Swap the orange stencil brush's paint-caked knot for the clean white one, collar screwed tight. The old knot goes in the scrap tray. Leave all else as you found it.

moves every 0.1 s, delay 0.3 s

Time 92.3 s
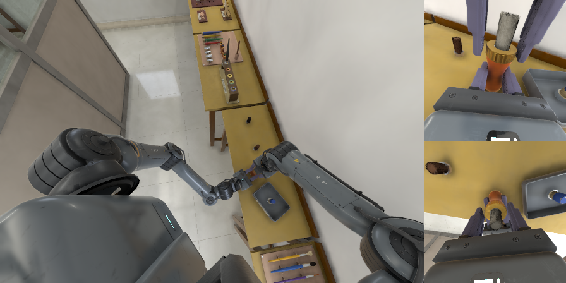C569 R560682278500600500568500426053e578564224 L563694280585521548549501413034e455643286

R500500500500452500500e499498501
R500500500500470500500
hold
hold
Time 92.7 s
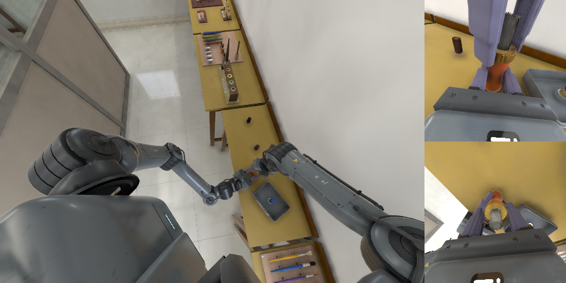C569 R560682278500600500600500494053e578564224 L564694280585521548549501413034e455643286

hold
R500500501500500500486
hold
hold
hold
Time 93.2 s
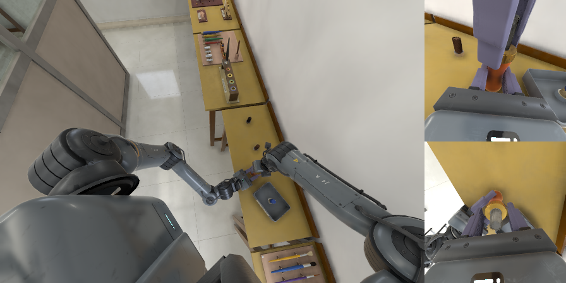C569 R560681278500600500600500503053e578563225 L563693280585521548549501413034e455643286

hold
hold
R499500500500507500490
R500500500500519500490
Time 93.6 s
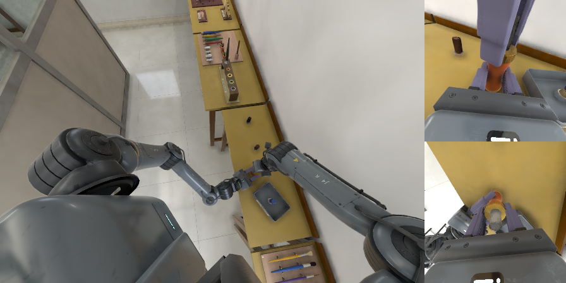C569 R560681278500600500600500503043e578563225 L563693280585521548549501413034e455643286

R500500500500527501490
R500500500500530501500
R499500500500531500500
R499500500500531500500
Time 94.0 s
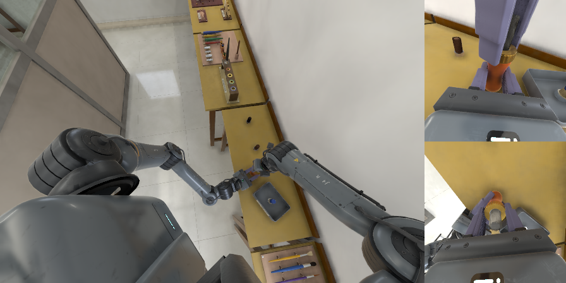C569 R560681278500600500598500479043e579565223 L563693280585521548549501413034e455643286

R500500500500532500500 L500500501500498500500
R500500500500533501500
R500500500500497500500 L500500500500500500500
hold
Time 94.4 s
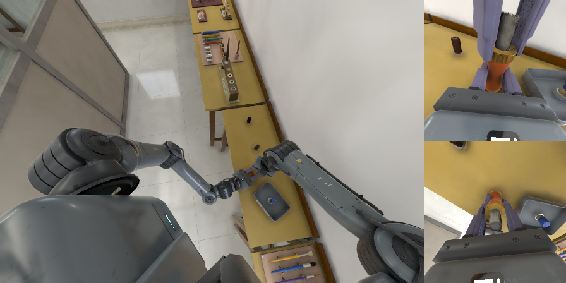C569 R560681278500600500580499439043e581570221 L563693280586521546547500412034e454642288

hold
hold
L500500499500503500500
hold
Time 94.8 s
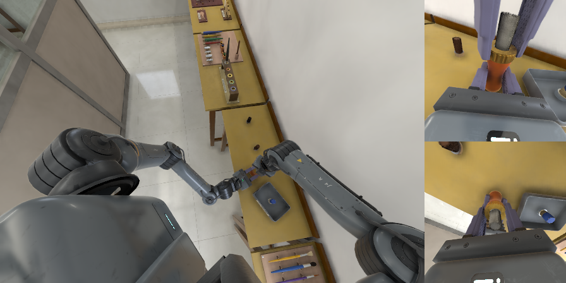C569 R560681278500600500580500440043e581570221 L563693280585521548549500413034e454643287

R500500500500492500500 L500500500500502500500
R501500500500483500500
R501500500500467500500
R500500500500454499500
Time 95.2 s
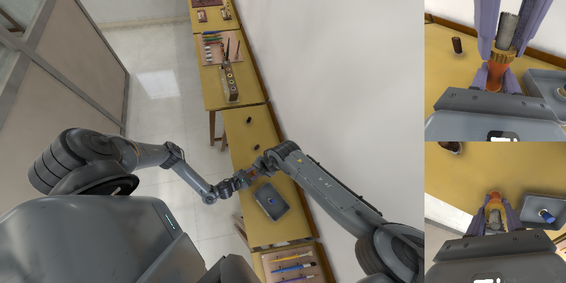C569 R560681278500600500582500442043e581570221 L563693280585521548549500413034e454643287

R500500500501466499500
R500500500500487500500
R500500500500497500500
R500500500
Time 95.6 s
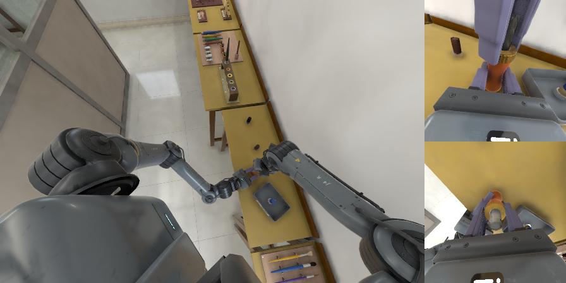C569 R560681278501600500599499490043e579565223 L563693280587520546547501412034e454642288

hold
R500500500500502500500e499498502
R500500500500511500500
R500500500500522500500
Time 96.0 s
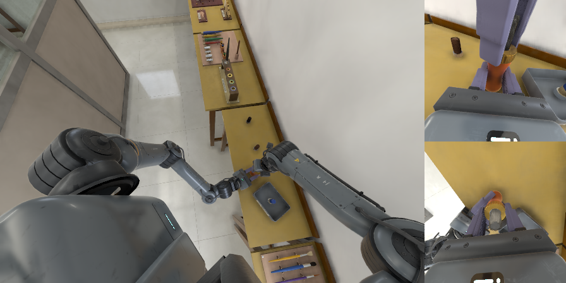C569 R560681278501600500600499493043e579565223 L563693280586521546547501412034e454642288

R500500500501529500500
R500500500500530500500
R500500500500531500500 L500500500
R500500500500531500500
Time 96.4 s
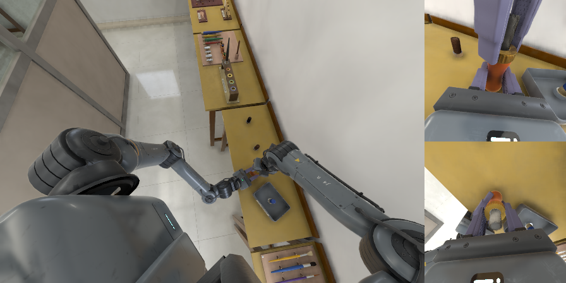C569 R560681278500600500594500465043e580567222 L563693280587521546546500411034e454642288

R500500500500531500500
R500500501500532500500
R500500500500491500500 L500500500500500500500
hold
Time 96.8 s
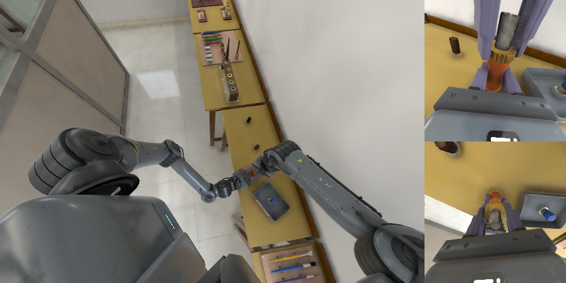C569 R560681278500600499570499429043e581572220 L563693279588521544544500410034e453642289

hold
hold
hold
R500500500500490500500
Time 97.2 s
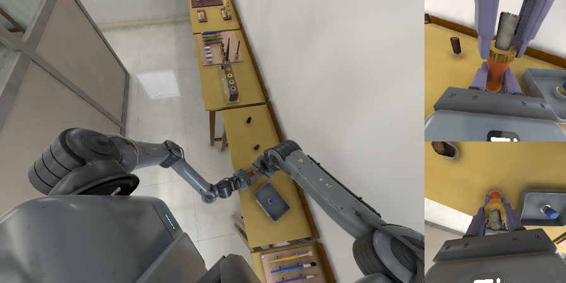C569 R560681278500600499574499433042e581572220 L563693279587521545546500411034e454642288

R500500500500480500500
R500500500500465500500
R500500500500457500500e494483508
R500500500500470500500
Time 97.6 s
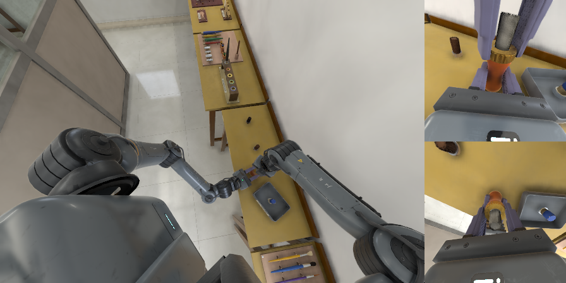C569 R560681278500600499583499445042e581570221 L563693279587521544545500411034e453642289

hold
hold
hold
R500500500500513500500
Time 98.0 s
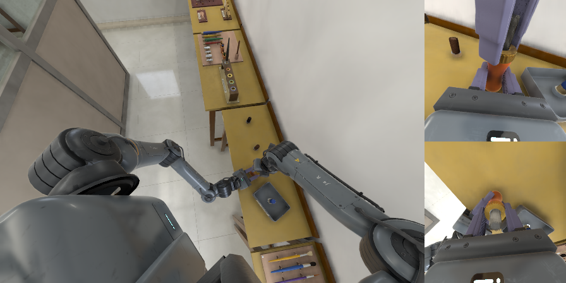C569 R560681278500600499599499484042e579566223 L563693279588521544544500410034e453642289

R500500500500525500500
R500500500500530500500
R500500500500531500500
R500500500500531500500
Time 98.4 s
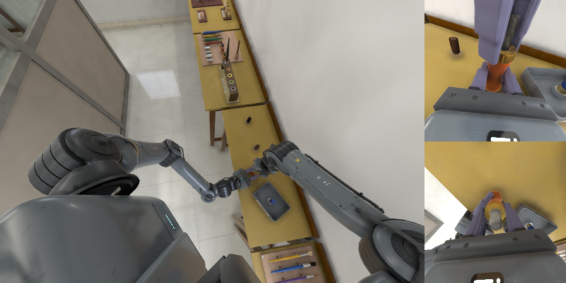C569 R560681278500600499594499466042e580568222 L563693279588521543544500410034e453642289

R500500500500531500500
R500500500500531500500
R500499500500530500500
R500499501500524500500
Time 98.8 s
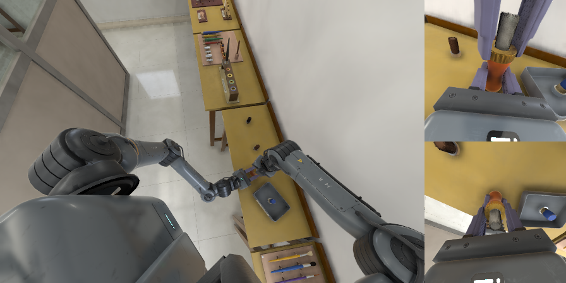C569 R560681278500600499570499428042e581572220 L563693279588521542543500410034e453642290

R500500500500493500500 L500500501500500500500
R500500500 L500500500
hold
hold
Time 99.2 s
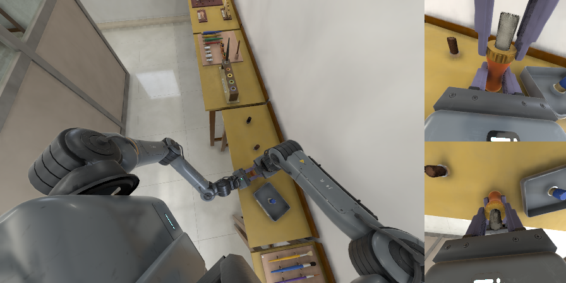C569 R560681278500600499553500415042e582574219 L563693280588521542543500410034e453642290

hold
R500500500500489500500
R500500500500479500500
R500500500500464500500
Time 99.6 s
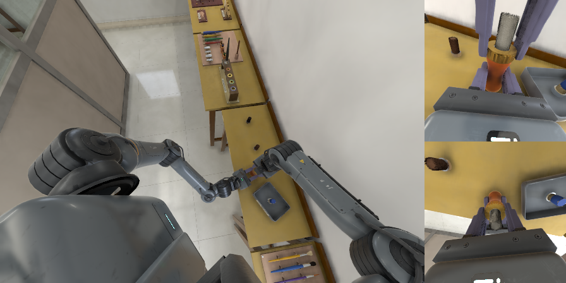C569 R560682278500600499556499417042e582574219 L563693279588521543544500410033e453642289

R500500500500455500500
R500500500500470500500
R500500500500489500500
hold
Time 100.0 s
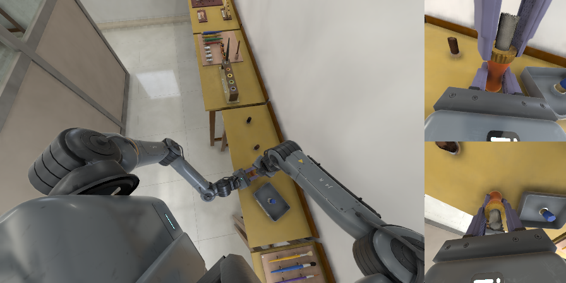C569 R560682278500600499588500453042e581570221 L563693279589521541542500409033e453642291

hold
R500500500500513500500
R500500500500526500500e502506497
R500500500500531500500
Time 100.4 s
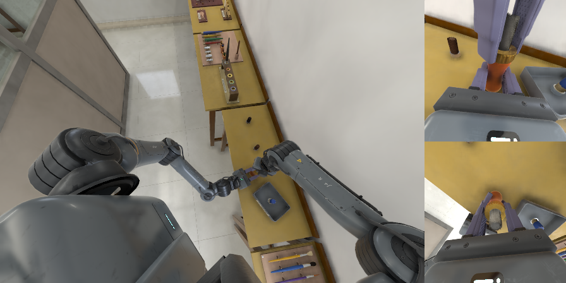C569 R560681278500600499592500461042e580570221 L563693279589521541542500409033e453642291

R500500500500531500500
R500500500500531500500
R500500500500530500500
R500500501500524500500
